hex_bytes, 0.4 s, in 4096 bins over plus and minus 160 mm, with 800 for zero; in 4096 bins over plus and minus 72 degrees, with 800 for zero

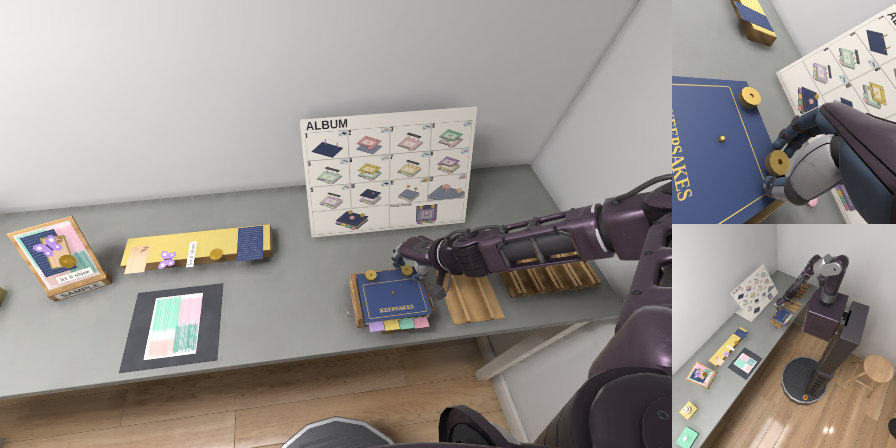R 155 644 343, 1 100 0, -68 0 73, 27, tips 12 19 104, 20 59 105, 6 59 105, -8 34 56, -18 33 50. Base. Camera 1575, 0 81 59, 100 0 0

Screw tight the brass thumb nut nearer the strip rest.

80E80F8017FB7FF2A8A98800800800800800800800800800800800800800800800800800800
